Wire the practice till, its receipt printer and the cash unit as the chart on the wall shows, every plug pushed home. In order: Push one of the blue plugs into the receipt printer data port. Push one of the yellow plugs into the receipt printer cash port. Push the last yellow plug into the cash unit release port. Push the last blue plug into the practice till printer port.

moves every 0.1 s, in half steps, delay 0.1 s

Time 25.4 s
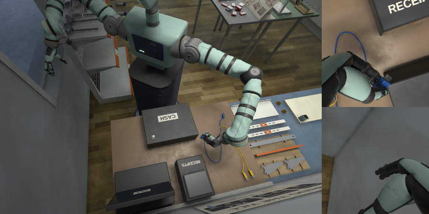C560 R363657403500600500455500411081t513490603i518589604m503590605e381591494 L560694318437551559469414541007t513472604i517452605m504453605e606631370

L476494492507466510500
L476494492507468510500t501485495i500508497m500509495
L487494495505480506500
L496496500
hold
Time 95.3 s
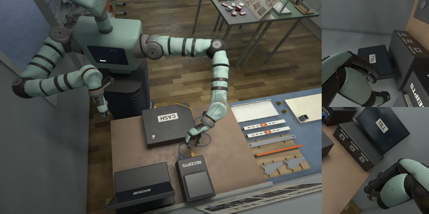C560 R437667338500600500526500403000t511537602i520540605m503542606e357633352 L539680308492576436600508498026t512480604i518441605m504441605e566619400

Ri499500500 L534562599517588439500e497498490
Rt499500501 L552552599523582447500e498500486
L566538595528574453500e498500486
Rm500499499 L570526591535564457500e498502486
L574512584537556462500e498502486
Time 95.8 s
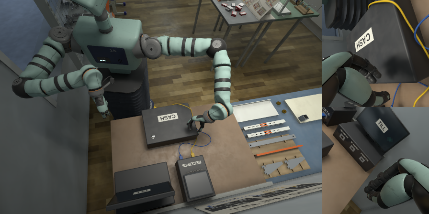C560 R437667338500600500526500403000t510537602i519540605m503542606e357633352 L552693331491589456570474434026t512480604i518441605m504441605e565617399

L572500576537546467500
L566492568535536472500
L559486558533530475500
L551480551532524478500
L542478542529518482500
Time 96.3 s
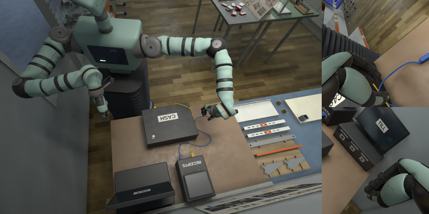C560 R437667338500600500526500403000t510537603i519541605m503542606e357633352 L573693352507599489531488406026t512480604i518441605m504441605e565616398

Ri499499500 L534480535524512484500
L526484527519508489500
L518486520514506491500e497496493
L509488514508504494500
L503492507
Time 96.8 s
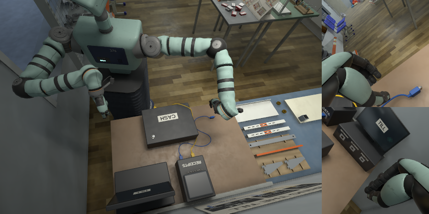C560 R437667338500600500526500403000t510537603i518540605m503542606e357633352 L580689358516599503524499403026t512480604i518441605m504441605e564615398

L500496504
hold
hold
L499518503
L499540503
L498556501
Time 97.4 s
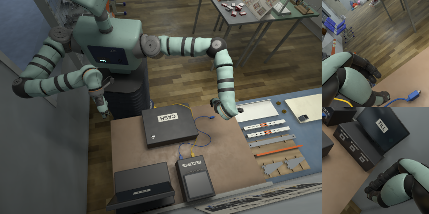C560 R437667338500600500526500403000t510537603i518540605m503542606e357633352 L581692359517599504523500403026t512480604i518441605m504441605e564617396

L496566502
Ri501500500 L496568502
L499560503499500498500
L499546503
L499532503
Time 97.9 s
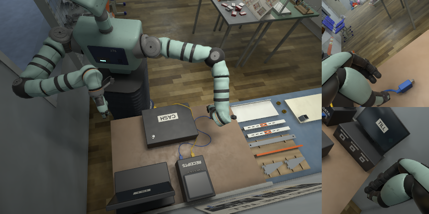C560 R437667337500600500526500403000t510537603i519540605m503542606e357633352 L581712359517598505524500403026t512480604i518441605m504441605e564627391

L498514501
L496502502
hold
Ri499500500
Rm500499500
hold
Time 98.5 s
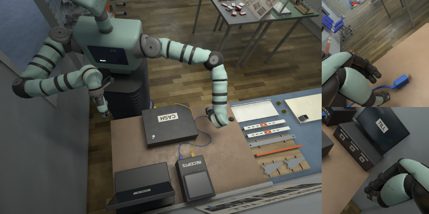C560 R437667338500600500526500403000t510537603i518540605m503542606e357633352 L581714359517598504523500403026t512480604i518441605m504441605e564628390

hold
Rt500500499 L498494501
hold
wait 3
L510504506499500503500
L520514510498502505500
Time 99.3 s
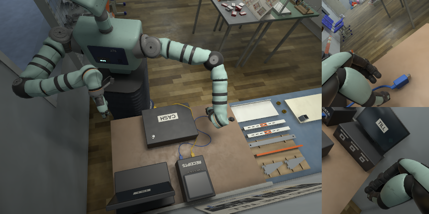C560 R437667338500600500526500403000t510536602i518540605m503542606e357633352 L582715359516599504523500403026t512480604i518441605m504441605e564629390

L528520513497502508500
Rt500501500 L528524513497502508500
Rm501499499 L520528510498502505500
Ri500499500 L510528506
L502520504
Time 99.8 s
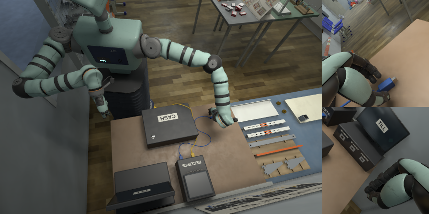C560 R437667338500600500526500403000t510536602i518540605m503542606e357633352 L588723361510599503522500402026t512480604i518441605m504441605e563635388

L499510503
Rm500498499
L497498504
Lt500497500i500501500m500502500
Lt500495500i500503500m500504500
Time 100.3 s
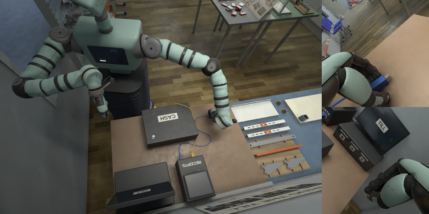C560 R437667338500600500526500403000t510536602i519540605m503542606e357633352 L588725361511599502522500402026t512480604i518441605m504441605e563636388

Ri499499499 L498496501
Lt500496500i500503500m500504500
Lt500496500i500503500m500504500
Lt500496500i500503500m500504500
Lt500496500i500503500m500504500
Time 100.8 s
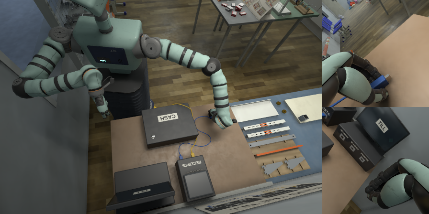C560 R437667338500600500526500403000t510536602i518540604m503542606e357633352 L588725361511599502522500402015t513474604i518445605m504447605e563636388

Ri500498500 Lt500496500i500503500m500504500
Lt500496500i500503500m500504500
Rm500499499 Lt500501500i500503500m500499500
Lt500498499i500499500m500500499
Lt501492497i500502499m500503499
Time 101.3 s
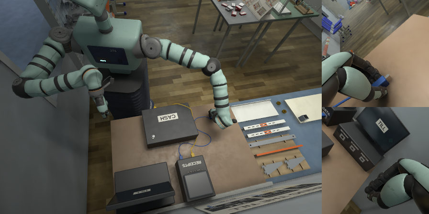C560 R437667338500600500526500403000t510536602i518540605m503542605e357633352 L588725361511599502522500402010t513472605i518449605m504449605e563636388

Lt501485495i500506498m500505498
Lt502483494i499510497m500506498
Lt501485495
Lm500507498
hold
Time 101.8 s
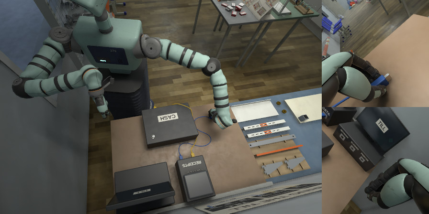C560 R437667338500600500526500403000t510536602i518540605m503542605e357633352 L588725361511599502522500402007t513469604i517449605m503450605e563636388

Lm500506497
hold
hold
L499492503
L499486503
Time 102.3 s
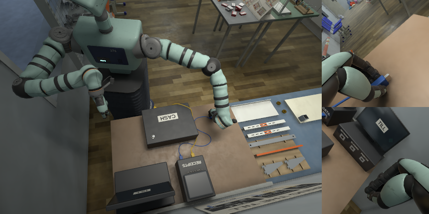C560 R437667338500600500526500403000t510536602i518540605m503542605e357633352 L588724361511599502522500402007t513469604i517449605m503450605e563636388

L496480502
L496476502
L499466503
L497458499
L493448486494506501500
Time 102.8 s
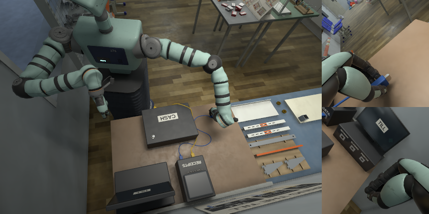C560 R437667338500600500526500403000t510536602i518540605m503542605e357633352 L588718361511599502522500402007t513469604i517449605m503450605e564630390

L491444471487512500500
L486448458482518500500
L483452451480520501500
L484454448479522499500
Rt500501500 L486456447479522499500t500486495
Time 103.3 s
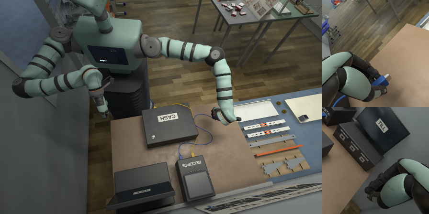C560 R437667338500600500526500403000t510536602i518540605m503542605e357633352 L585705350510599486507486401007t513469604i517449605m503450605e564622393

Rt500501500 L484456448478520500500
Rt500501500 L479458448478520500500
Rt500500499 L476458450479522501500
L472458451479522501500
L465462455479522501500
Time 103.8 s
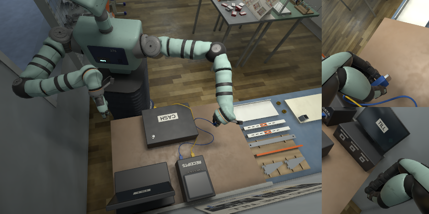C560 R437667338500600500526500403000t510536602i518540605m503542605e357633352 L579694334504594465487466407007t512469604i517449605m503450605e564617395

L460464457478522504500
Rt500501501m500498500 L454464460478522506500
L450466460478522506500
Rt500501500 L444468462478520506500
L441470464479520508500
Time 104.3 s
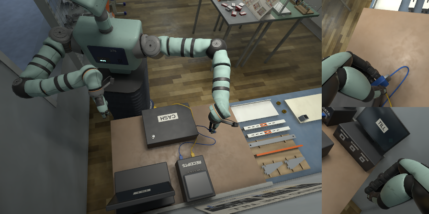C560 R437667338500600500526500403000t510536603i518540605m503542606e357633352 L567685321492584447471447420007t512469604i517449605m503450605e564615396

L437472466479522508500
L435472467479522508500
L434474469480522510500
L431480471481522511500
L424484472481522511500
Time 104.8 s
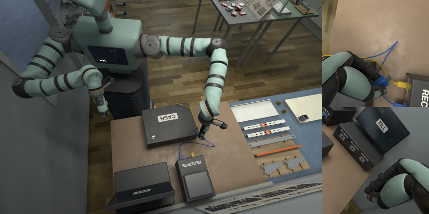C560 R437667338500600500526500403000t510536602i518540605m503542606e357633352 L548678311473572436461431439007t512469604i517449605m503450605e563614395

L422486476481522511500
L419488479481522511500
Rm501498499 L418494482481520511500
L421496483484518512500e494508478
L427496486486518511500e493508477
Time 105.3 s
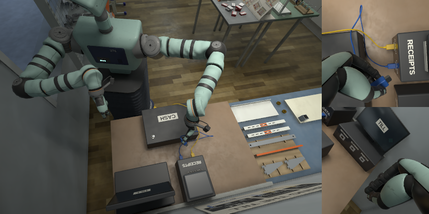C560 R437667338500600500526500403000t510535602i518540605m504542606e357633352 L524676304451555432459417462007t511469604i517449605m503449605e562617391

L440498491489516510500
L457498494492510506500
L475498499
L492496502498502501500
hold
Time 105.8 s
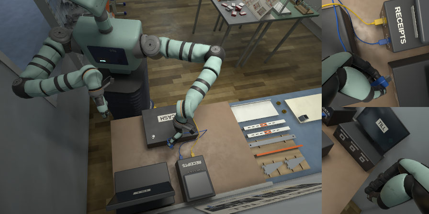C560 R437667338500600500526500403000t510535602i518540605m504542606e357633352 L513675302443548433460413471007t511469604i517449605m503449605e562619388

hold
Rm500499499 L486496494498502505500
L471496485497506508500
L461494479495508509500
L456492477494510510500
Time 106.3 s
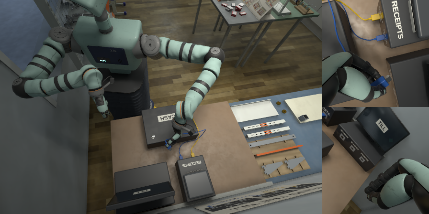C560 R437667338500600500526500403000t510535602i518540605m504542606e357633352 L508675299438544435464411474007t511469604i517449605m503450605e561621385

L455494475493510512500
L455494475493510512500
L454494478494510512500
L453494476494510512500
L455494475494510512500
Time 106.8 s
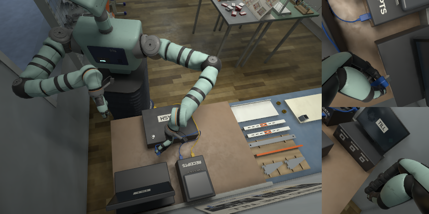C560 R437667338500600500526500403000t510535602i518540605m504542606e357633352 L497674292428534439471406481007t511469604i517449605m503450605e557627377

L456492477494510510500
L461492479494508510500
L468494484495506509500
L481496493t503486495m501508497
L491496500498500501500
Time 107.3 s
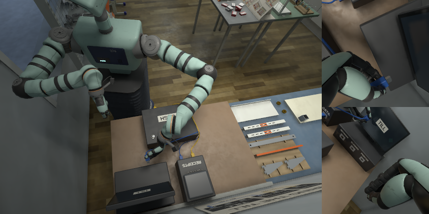C560 R437667337500600500526500403000t510535602i518540605m504542606e357633352 L487673286421525444478403487007t511469604i517449605m503449605e553631371

hold
hold
hold
hold
hold
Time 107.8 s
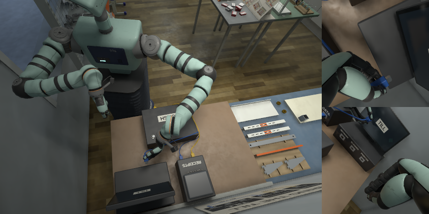C560 R437667338500600500526500403000t510535602i518540605m504542606e357633352 L486673286421525444478403488007t512469604i517449605m504450605e553632371

Rm500498499
hold
hold
hold
hold
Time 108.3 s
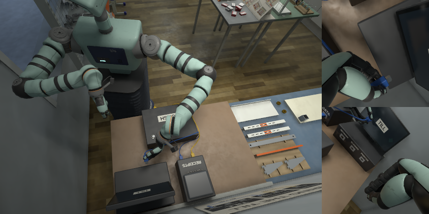C560 R437667338500600500526500403000t510535602i518540605m503542606e357633352 L486673286421525444478403488007t512469604i517449605m504450605e553632371

hold
hold
hold
hold
hold
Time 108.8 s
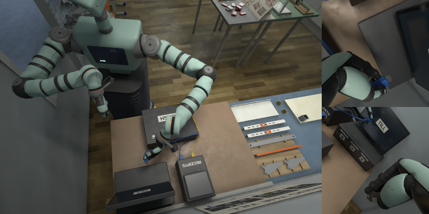C560 R437667338500600500526500403000t510535602i518540605m503542606e357633352 L486673286421525444478403488007t512469604i517449605m504450605e553632371

hold
hold
hold
hold
hold
hold
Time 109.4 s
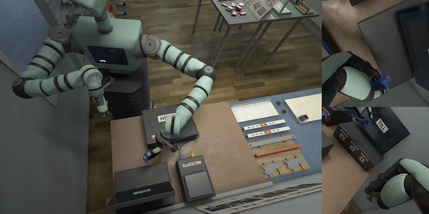C560 R437667338500600500526500403000t510535602i518540605m503542606e357633352 L486673286421525444478403488007t512469604i517449605m504450605e553632371

hold
hold
hold
hold
hold
hold
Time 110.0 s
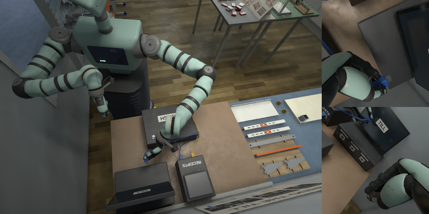C560 R437667338500600500526500403000t510535602i518540605m503542606e357633352 L486673286421525444478403488007t512469604i517449605m504450605e553632371

hold
hold
hold
hold
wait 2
L498484496500506500500
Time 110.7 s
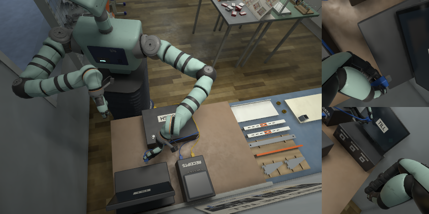C560 R437667338500600500526500403000t510535602i518540605m503542606e357633352 L486673286421525444478403488007t512469604i517449605m504450605e553632371

L500472491500512500500
L501466488500514500500
L502462486500516500500
L502458486500518500500
L500458487500520500500
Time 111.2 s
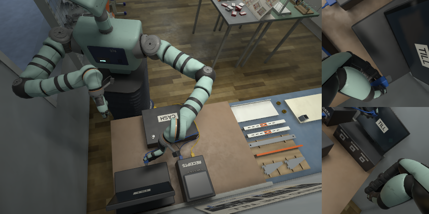C560 R437667338500600500526500403000t510535602i518540605m503542606e357633352 L487665283414525456477403491007t512469604i517449605m504450605e551630368

L500458487500518500500
L499458485500518500500
L499458485500518500500t503487495i500509496
L500460487497518499500
L501464488497514499500
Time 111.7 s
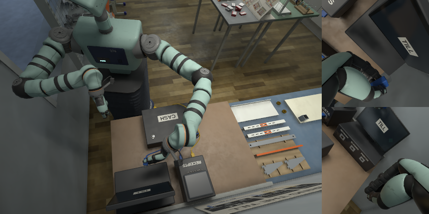C560 R437667337500600500526500403000t510535602i518540605m503542606e357633352 L488654279407525472476403495007t512469604i517450604m504450605e545626361

L498472492500510500500
L498482496500506500500
hold
hold
hold
hold
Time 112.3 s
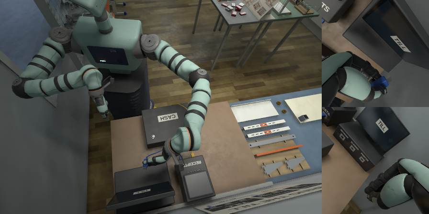C560 R437667338500600500526500403000t510535602i518540605m503542606e357633352 L488651277406524477476403497007t512470604i517450604m504450605e543625359

hold
L495498504
hold
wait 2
L511482504500494500500
L526468503500490500500
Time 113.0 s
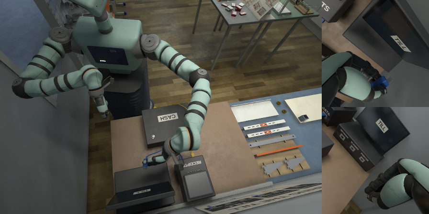C560 R437667337500600500526500403000t510535602i518540605m503542606e357633352 L489650277406524475476403496007t513470604i517450604m504450605e543624360

L535458503500486500500
L540452505500482500500
L542450504500482500500
L539450503500482500500
L539450503500482500500
